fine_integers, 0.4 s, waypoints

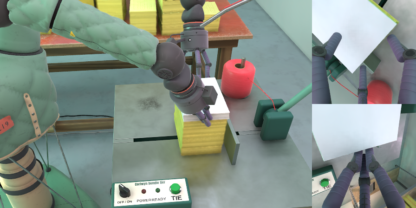R 648 297 156, 20 45 -87, 20 85 49, 8. L 527 422 165, 37 -37 -85, -91 -31 -26, 83. Camera 954 -261 705, -51 59 -62, 76 65 -1
64817,29747,15600,3717,28805,7369,774,52724,42200,16543,23441,-17952,8290,8299

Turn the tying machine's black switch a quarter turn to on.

65035,25448,15794,3212,29310,6569,2196,49185,44182,18786,23433,-17899,8393,8301
